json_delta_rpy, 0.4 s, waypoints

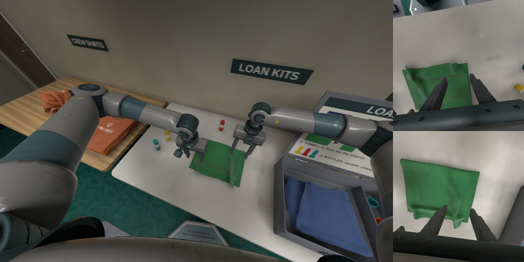R 515 -167 127, -11 8 -99, -25 -97 -6, 63. L 469 58 126, 10 -8 -99, 24 97 -6, 63. Base. Head 7 49. Camera 134 9 720, 65 8 -75, 12 -99 0

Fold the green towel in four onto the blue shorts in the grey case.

{"right": {"position": {"x": 75.8, "y": 13.3, "z": -17.9}, "rotation": {"roll": -2.3, "pitch": 4.8, "yaw": 0.0}}, "left": {"position": {"x": -4.0, "y": -28.3, "z": -17.1}, "rotation": {"roll": 2.3, "pitch": -5.2, "yaw": 0.3}, "grip": 0.51}, "head": {"pan": 0.0, "tilt": -0.1}}
